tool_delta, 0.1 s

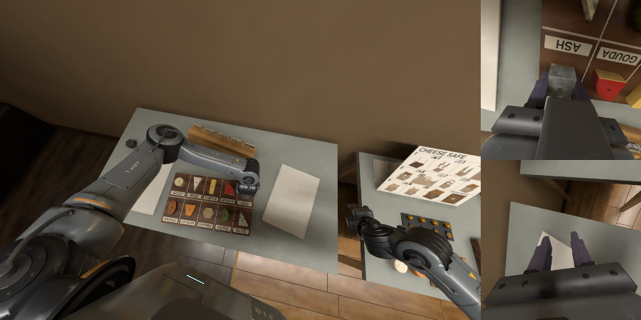R 439 650 37, 34 86 39, 21 34 -92, 36. L 31 816 146, 1 100 8, -99 0 14, 43. Base. Head 22 69. Camera 865, 0 93 36, 100 0 0

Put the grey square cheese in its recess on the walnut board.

R500500500 L500500504500499500496 B500500500
